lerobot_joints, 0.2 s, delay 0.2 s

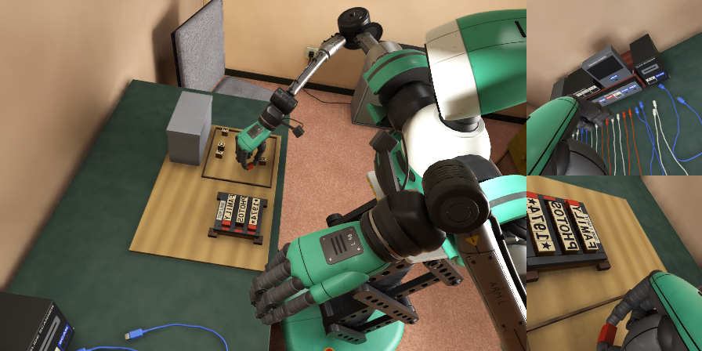R joints 71 94 -94 133 53 -35 31, 375 -276 57, 0 0 -100, 92 40 0, 9, tips 15 28 124, 16 60 125, 6 44 73, -10 40 65, -22 39 59. L joints 104 68 -53 109 84 -104 37, 437 301 450, 0 0 -100, -100 0 0, 96, tips 15 12 123, 21 -106 124, 4 -106 125, -13 -107 122, -28 -104 102. Torso joints 282. Base. Camera 583 498 902, -21 -64 -74, -98 18 12
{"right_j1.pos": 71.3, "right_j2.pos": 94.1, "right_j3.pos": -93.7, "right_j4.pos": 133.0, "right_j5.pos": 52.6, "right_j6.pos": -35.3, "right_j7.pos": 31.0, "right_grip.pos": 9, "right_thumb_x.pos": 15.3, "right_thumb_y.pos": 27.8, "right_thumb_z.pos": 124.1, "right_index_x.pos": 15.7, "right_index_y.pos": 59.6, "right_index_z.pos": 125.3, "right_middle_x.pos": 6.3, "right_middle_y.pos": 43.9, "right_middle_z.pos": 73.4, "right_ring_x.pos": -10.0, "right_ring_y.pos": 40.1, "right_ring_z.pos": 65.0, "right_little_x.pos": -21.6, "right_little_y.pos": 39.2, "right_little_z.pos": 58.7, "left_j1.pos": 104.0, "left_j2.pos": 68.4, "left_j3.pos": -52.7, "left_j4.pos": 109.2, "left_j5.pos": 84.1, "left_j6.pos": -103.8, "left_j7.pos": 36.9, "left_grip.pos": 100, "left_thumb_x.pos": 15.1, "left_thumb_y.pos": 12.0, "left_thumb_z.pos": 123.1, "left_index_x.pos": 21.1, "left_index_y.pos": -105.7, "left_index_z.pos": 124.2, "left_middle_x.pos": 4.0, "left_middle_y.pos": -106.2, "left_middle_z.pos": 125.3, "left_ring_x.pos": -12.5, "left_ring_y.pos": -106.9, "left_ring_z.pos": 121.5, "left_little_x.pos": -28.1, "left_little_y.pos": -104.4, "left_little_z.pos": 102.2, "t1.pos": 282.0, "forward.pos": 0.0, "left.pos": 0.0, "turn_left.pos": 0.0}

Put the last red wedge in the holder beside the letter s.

{"right_j1.pos": 76.1, "right_j2.pos": 67.3, "right_j3.pos": -91.1, "right_j4.pos": 135.9, "right_j5.pos": 35.6, "right_j6.pos": -70.6, "right_j7.pos": 76.1, "right_grip.pos": 0, "right_thumb_x.pos": 16.3, "right_thumb_y.pos": 39.7, "right_thumb_z.pos": 121.6, "right_index_x.pos": 17.8, "right_index_y.pos": 49.3, "right_index_z.pos": 122.3, "right_middle_x.pos": 6.3, "right_middle_y.pos": 43.9, "right_middle_z.pos": 69.3, "right_ring_x.pos": -10.0, "right_ring_y.pos": 40.1, "right_ring_z.pos": 60.9, "right_little_x.pos": -20.0, "right_little_y.pos": 39.7, "right_little_z.pos": 54.6, "left_j1.pos": 103.9, "left_j2.pos": 68.5, "left_j3.pos": -52.7, "left_j4.pos": 109.2, "left_j5.pos": 84.1, "left_j6.pos": -103.7, "left_j7.pos": 36.8, "left_grip.pos": 100, "left_thumb_x.pos": 15.1, "left_thumb_y.pos": 12.0, "left_thumb_z.pos": 123.1, "left_index_x.pos": 21.1, "left_index_y.pos": -105.7, "left_index_z.pos": 124.2, "left_middle_x.pos": 4.0, "left_middle_y.pos": -106.2, "left_middle_z.pos": 125.3, "left_ring_x.pos": -12.5, "left_ring_y.pos": -106.9, "left_ring_z.pos": 121.5, "left_little_x.pos": -28.1, "left_little_y.pos": -104.4, "left_little_z.pos": 102.2, "t1.pos": 282.5, "forward.pos": 0.1, "left.pos": 0.0, "turn_left.pos": 0.0}
